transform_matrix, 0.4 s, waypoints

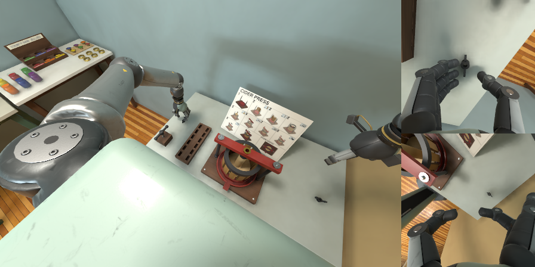R 496 -269 372, 0 0 -100, 71 -71 0, 36, tips 0 -28 129, 23 102 129, 0 26 131, -23 103 129. L 568 474 53, 1 0 -100, -32 95 0, 35, tips 0 27 145, 23 -26 147, 0 -25 146, -23 -25 147. Base. Camera 115 37 801, 45 28 -85, 52 -85 0
right matrix: 0.706 0.708 -0.002 0.496 0.708 -0.706 0.003 -0.269 0.001 -0.004 -1.000 0.372; gripper: 0.036; thumb: 0.000 -0.028 0.129; index: 0.023 0.102 0.129; middle: 0.000 0.026 0.131; ring: -0.023 0.103 0.129
left matrix: -0.946 -0.325 0.010 0.568 -0.325 0.946 -0.001 0.474 -0.009 -0.004 -1.000 0.053; gripper: 0.035; thumb: 0.000 0.027 0.145; index: 0.023 -0.026 0.147; middle: 0.000 -0.025 0.146; ring: -0.023 -0.025 0.147
base: 0.000 0.000 0.000

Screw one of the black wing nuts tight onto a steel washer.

right matrix: 0.706 0.708 -0.002 0.495 0.708 -0.706 0.003 -0.270 0.001 -0.004 -1.000 0.372; index: 0.023 0.103 0.129; ring: -0.023 0.104 0.129
left matrix: -0.946 -0.325 0.010 0.567 -0.325 0.946 -0.001 0.465 -0.009 -0.004 -1.000 0.013; gripper: 0.036; thumb: 0.000 0.028 0.145; index: 0.023 -0.026 0.146; middle: 0.000 -0.026 0.147; ring: -0.023 -0.026 0.147
